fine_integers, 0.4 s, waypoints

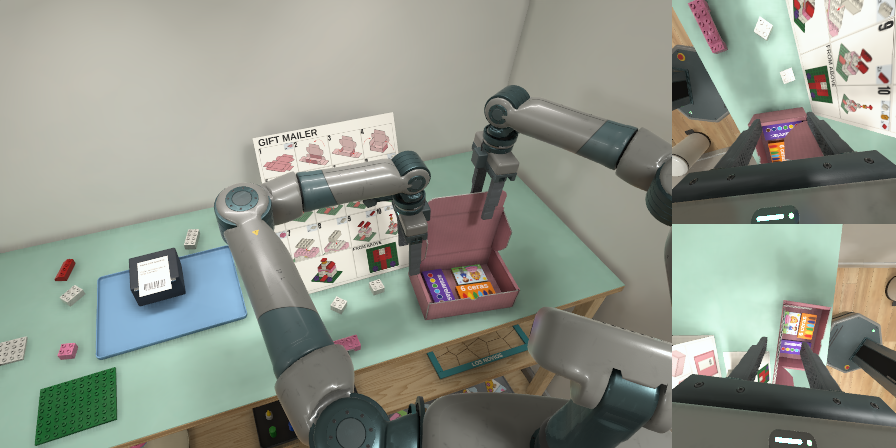R 694 -4 246, 0 0 -100, -96 -30 0, 62. L 599 156 147, 3 -9 -99, 96 29 1, 84. Base. Camera -167 222 987, 71 10 -70, 13 -99 -1
69414,-368,24635,25252,-18604,0,6195,59917,15619,14683,18164,24579,-842,8443,0,0,0

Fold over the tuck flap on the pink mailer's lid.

69021,1943,25199,25289,-18611,-50,6195,57723,12540,9632,17097,23161,-2666,8443,3,-5,-2
